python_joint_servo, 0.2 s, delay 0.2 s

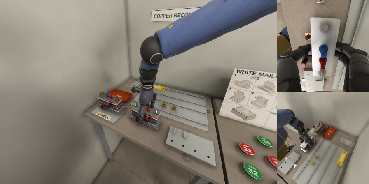R joints 133 18 -116 129 -56 25 -140, 536 12 53, 0 0 -100, 93 -37 0, 68, tips 0 -46 177, 15 45 178, -15 45 178. Torso joints 440. Base. Head 7 34. Camera 143 7 470, 82 10 -56, 12 -99 0
arm.servo_j([2.324, 0.317, -2.019, 2.245, -0.982, 0.438, -2.439])
arm.gripper.move(0.068)
arm.move_thumb(0.000, -0.046, 0.177)
arm.move_index(0.015, 0.045, 0.178)
arm.move_middle(-0.015, 0.045, 0.178)
torso.move(0.440)
base.move(0.000, 0.000, 0.000)
head.move(0.117, 0.594)

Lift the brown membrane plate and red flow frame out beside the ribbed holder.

arm.gripper.move(0.057)
arm.move_thumb(0.000, -0.040, 0.177)
arm.move_index(0.015, 0.038, 0.178)
arm.move_middle(-0.015, 0.038, 0.178)
